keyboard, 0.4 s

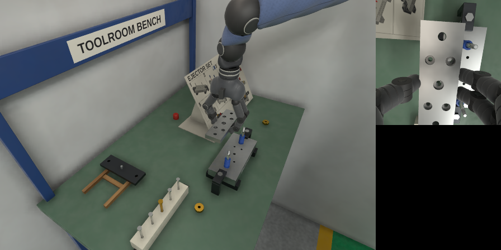R 119 485 612, 1 100 -1, 85 -1 -52, 49, tips 0 -36 176, 15 36 178, -15 36 178. Base. Camera 655, -1 63 78, 100 1 0

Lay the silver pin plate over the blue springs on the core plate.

> d35 f3 s32 x15
